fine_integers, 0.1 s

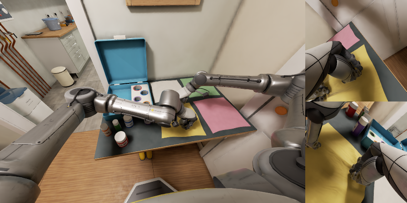R 530 -262 25, 0 0 -100, 3 100 0, 0, tips 17 42 133, 25 52 135, 6 55 135, -11 55 132. L 384 -251 36, 0 0 -100, 3 100 0, 0, tips 18 -46 132, 26 -57 136, 5 -54 135, -11 -55 132. Base. Head -12 46. Camera 134 -19 536, 68 -14 -72, -20 -98 0
53003,-26222,2502,549,31384,-17,0,1729,4235,13302,2532,5244,13507,630,5496,13455,-1100,5478,13174,38408,-25111,3643,-518,-31389,54,0,1802,-4635,13228,2601,-5653,13619,481,-5445,13500,-1105,-5480,13174,0,0,0,-2023,7992

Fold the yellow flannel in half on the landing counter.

53032,-26204,1890,553,31376,-21,0,1831,4509,13210,2570,5490,13518,630,5504,13453,-1099,5485,13173,38406,-25113,3640,-518,-31388,55,0,1828,-4812,13154,2527,-5395,13543,570,-5408,13481,-1103,-5485,13172,1,-3,0,-2025,7992
